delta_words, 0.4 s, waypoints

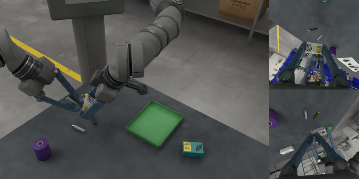R -167 522 546, 60 80 8, 30 -32 90, 8. L -132 541 565, -50 83 26, -15 22 -96, 59. Camera 653, 0 65 76, 100 -1 0

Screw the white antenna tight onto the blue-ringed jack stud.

R tipaway 6 cw 8 tipleft 1 close 8 L right 0 tipaway 0 close 14
